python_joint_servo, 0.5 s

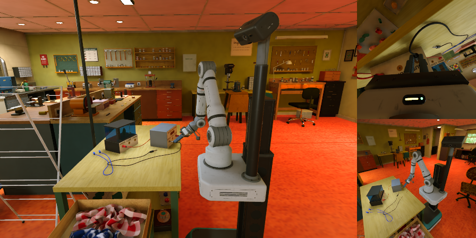R joints 74 26 142 94 48 -137, 317 -310 54, 76 1 -65, 27 90 34, 12. Torso joints 490. Base. Camera 224 998 569, 5 -96 -26, -100 -5 -1
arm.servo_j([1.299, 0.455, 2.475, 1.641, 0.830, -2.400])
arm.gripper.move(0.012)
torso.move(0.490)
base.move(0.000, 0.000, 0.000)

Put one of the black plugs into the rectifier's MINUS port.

arm.servo_j([1.267, 0.460, 2.457, 1.661, 0.822, -2.383])
arm.gripper.move(0.000)
